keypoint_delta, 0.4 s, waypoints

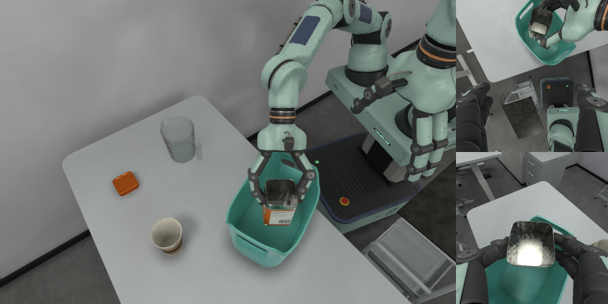R 112 618 345, -2 77 -64, -100 0 2, 67, tips 0 -47 177, 15 43 178, -15 43 178. L 300 428 365, 0 100 0, -34 0 94, 152, tips 0 92 177, 15 -91 178, -15 -91 178. Camera 884, -2 79 61, 100 2 0

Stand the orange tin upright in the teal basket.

R499614500485500500515500500t500525495i500480496m500479496 L500500500
